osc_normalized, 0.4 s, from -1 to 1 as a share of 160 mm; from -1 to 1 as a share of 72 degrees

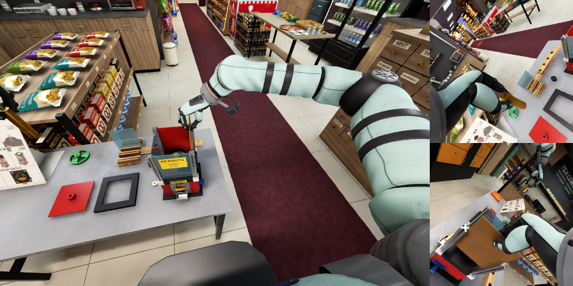R 475 -18 326, 1 14 -99, 7 99 14, 0, tips 13 34 103, 18 43 105, 3 43 105. L 500 399 432, 0 0 -100, -97 26 0, 12, tips 13 -26 104, 18 -52 105, 3 -49 105. Base. Head -12 45. Camera 108 -15 670, 64 -15 -75, -21 -98 2

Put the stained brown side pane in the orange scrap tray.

[0.003, 0.010, 0.484, 0.003, -0.001, 0.000, 0.99, 0.000, -0.003, 0.007, 0.000, 0.000, 0.000, 0.000, 0.000, 0.000, 0.000, 0.000, 0.000, 0.000, 0.000, 0.000, 1.00, 0.000, 0.000, 0.000, 0.000, 0.000, 0.000, 0.000, 0.000, 0.000, 0.000, 0.000, 0.000, 0.000, 0.000]
